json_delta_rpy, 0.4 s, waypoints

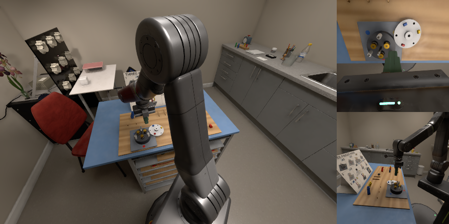R 249 410 145, 1 0 -100, 78 -63 1, 0. Base. Head 31 43. Camera -100 45 675, 63 38 -68, 52 -85 0

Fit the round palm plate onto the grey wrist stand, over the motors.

{"arm": {"position": {"x": 8.5, "y": -3.5, "z": -1.9}, "rotation": {"roll": 0.7, "pitch": 0.9, "yaw": 0.0}, "grip": 0.36}, "base": {"forward": -0.1, "left": 0.1, "turn_left": 0.0}}
